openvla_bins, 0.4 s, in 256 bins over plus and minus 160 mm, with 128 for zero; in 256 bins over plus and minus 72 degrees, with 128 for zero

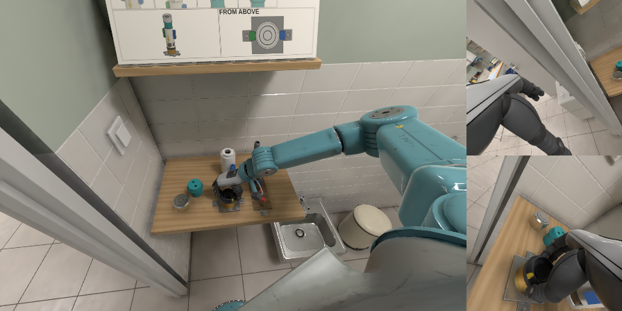R -18 146 635, 0 72 70, -96 -20 20, 52, tips 16 13 125, 22 80 125, 4 80 125. L -366 81 56, 0 70 71, 47 63 -62, 96, tips 15 12 123, 21 -106 124, 4 -106 125. Base. Head -28 45. Camera 605, 0 -70 -71

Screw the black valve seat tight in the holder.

128 127 128 129 157 157 99 128 124 129 129 131 129 128 129 128 128 128 128 128 128 128 255 128 128 128 128 128 128 128 128 128 128 128 128 128 128
